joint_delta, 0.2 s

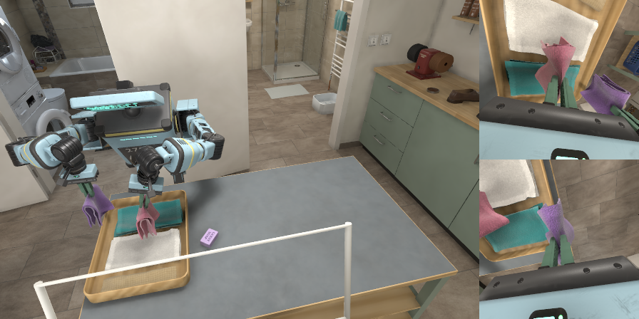R joints 138 28 -83 89 -75 106 -118, 525 -133 200, -1 -1 -100, 3 -100 1, 7. L joints 127 21 -72 71 100 -96 55, 599 77 181, 0 -32 -95, 3 -95 32, 7. Torso joints 337. Base. Camera 1361 363 910, -80 8 -60, 13 99 -4

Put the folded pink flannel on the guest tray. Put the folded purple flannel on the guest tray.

R500500500500500500501497 L469489528461506552466498
